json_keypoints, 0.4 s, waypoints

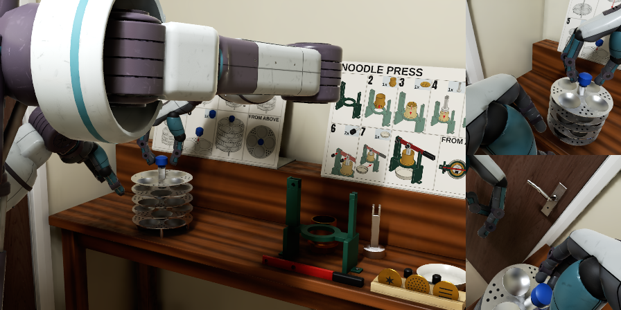R 732 32 198, 1 1 -100, -6 100 1, 38, tips 21 28 153, 34 87 155, 9 87 154. L 554 78 169, 33 -46 -82, -81 -59 0, 18, tips 21 -31 153, 23 -85 155, 9 -54 92. Base. Camera -841 -627 625, 93 28 -24, 29 -96 1
{"right": {"points": [730.7, 31.2, 318.3, 733.4, 3.0, 198.1, 729.7, 61.1, 198.5], "thumb": [21.2, 28.4, 153.0], "index": [34.0, 86.7, 154.8], "middle": [9.2, 87.1, 154.5]}, "left": {"points": [514.0, 133.3, 268.0, 538.4, 66.8, 169.3, 569.3, 89.3, 169.2], "thumb": [21.3, -31.0, 153.2], "index": [22.5, -85.4, 155.1], "middle": [8.8, -53.9, 92.5]}, "base": [0.0, 0.0, 0.000]}

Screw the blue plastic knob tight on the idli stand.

{"right": {"points": [733.6, 32.1, 317.6, 755.1, 12.7, 197.4, 711.0, 52.0, 197.7], "thumb": [21.3, 28.4, 153.0], "middle": [9.4, 87.9, 154.5]}, "left": {"points": [513.8, 133.7, 268.3, 538.6, 67.4, 169.5, 569.2, 89.8, 169.4], "thumb": [21.2, -30.9, 153.4], "index": [23.0, -85.7, 154.5], "middle": [8.8, -53.8, 92.6]}, "base": [0.5, 0.5, 0.000]}
